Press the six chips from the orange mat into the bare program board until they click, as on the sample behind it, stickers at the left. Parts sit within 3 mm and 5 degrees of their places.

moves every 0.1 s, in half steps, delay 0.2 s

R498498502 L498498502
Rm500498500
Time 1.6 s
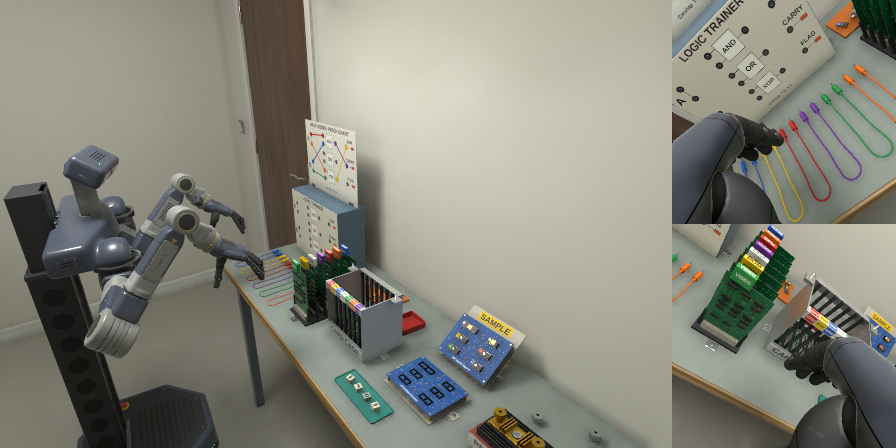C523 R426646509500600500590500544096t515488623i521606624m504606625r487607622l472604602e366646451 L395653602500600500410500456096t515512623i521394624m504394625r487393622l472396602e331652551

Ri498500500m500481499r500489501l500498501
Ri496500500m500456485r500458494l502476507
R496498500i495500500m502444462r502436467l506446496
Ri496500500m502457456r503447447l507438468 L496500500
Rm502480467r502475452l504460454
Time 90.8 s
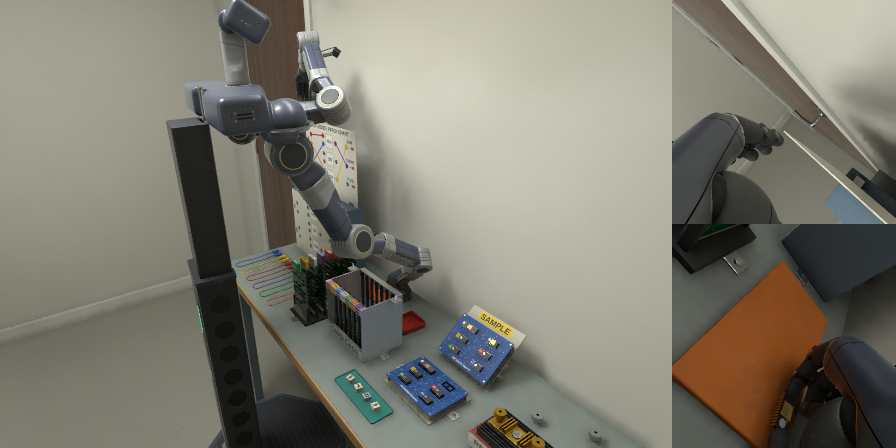C523 R548710575515598514441497581015t517525606i517566607m506544573r490541565l479539559e505622510 L476549668500600500519500402096t515512623i521394624m504394625r487393622l472396602e497543582

Rm500500497
Rm500500497r500500497
Rt501508497m500500497r500500497l500500498
hold
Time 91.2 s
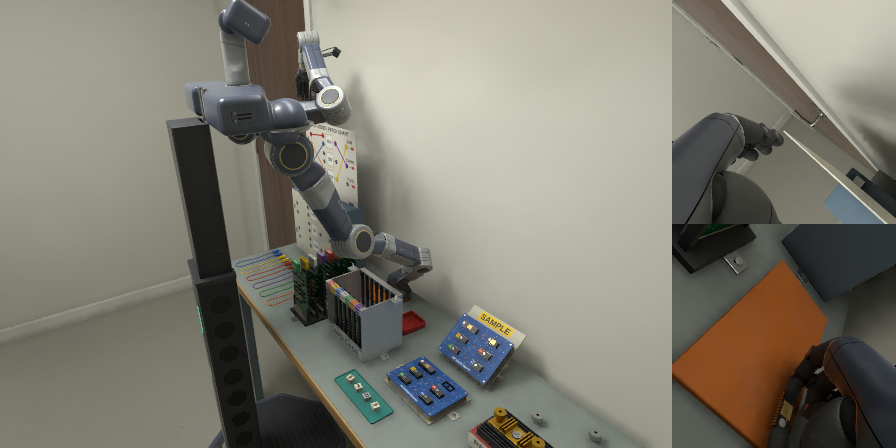C523 R548710575515598514441497581014t517526606i518566607m506544569r490540561l479539555e505622510 L476549668500600500519500402096t515512623i521394624m504394625r487393622l472396602e497543582

R496502498m500500497r500501497l500501498
R496498498
R494490498
R496482498t500506498i501492497m500501498r499501499l500501499
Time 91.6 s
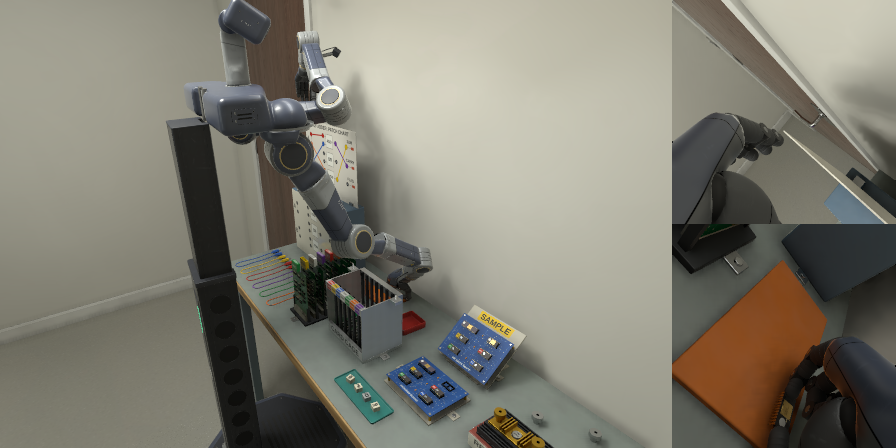C523 R548710575515598514441497581014t517526606i518566607m506544566r491540558l479540553e505622510 L476549668500600500519500402096t515512623i521394624m504394625r487393622l472396602e497543582

R498478498t500503499i500494498
Rt500502499i500495498r499501499
R496494500r500501499l500501500
Rm500500501r500501500
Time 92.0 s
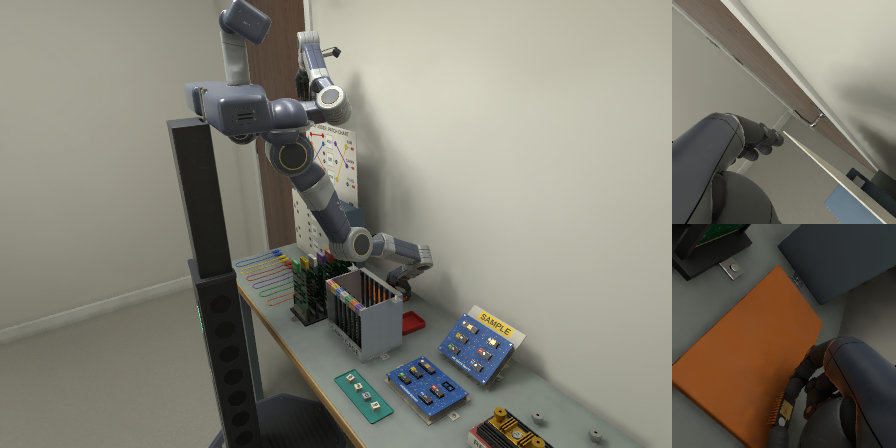C523 R548707575515598514441497581014t517526607i518566608m506545563r490542557l479541552e503623508 L476549668500600500519500402096t515512623i521394624m504394625r487393622l472396602e497543582

hold
hold
hold
R502478494500506500500
R505460490498514500500
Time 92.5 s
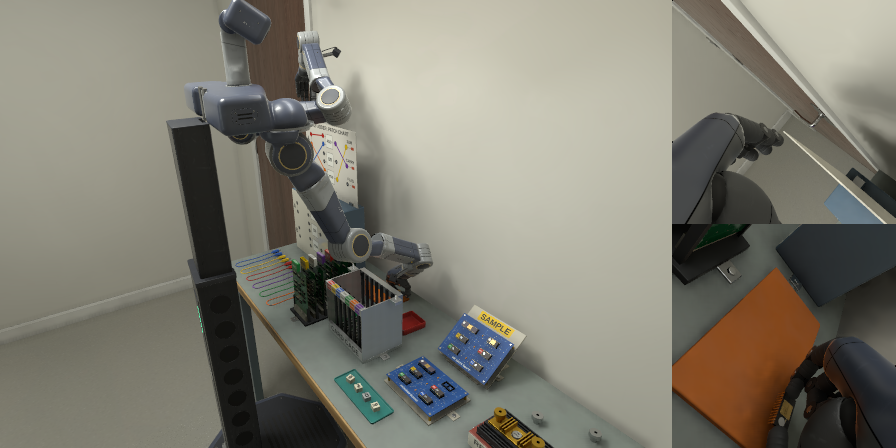C523 R548706575515598514441497581015t518526607i517567608m506545564r490542557l478542551e503624507 L476549668500600500519500402096t515512623i521394624m504394625r487393622l472396602e497543582

R509454483498522500500
R511456477496528500500
R514460471496534500500
R516464467496538500500t499502499
